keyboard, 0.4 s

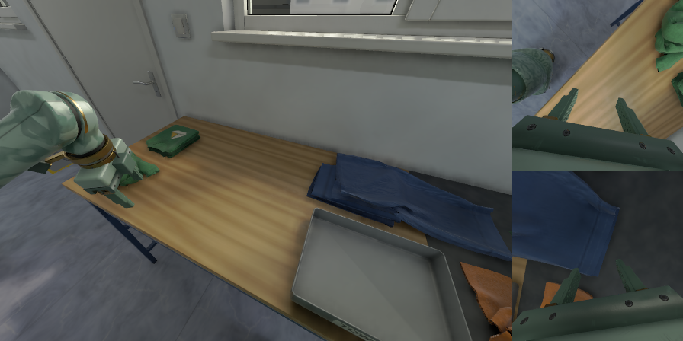R 682 396 213, 7 98 20, 99 -9 7, 65. L -309 324 289, -2 98 18, -13 -18 98, 70. Base. Head 0 42. Camera 490, 0 67 74, 100 0 0

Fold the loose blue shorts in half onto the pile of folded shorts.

R> d16 f20 w28 k1 e15 j3
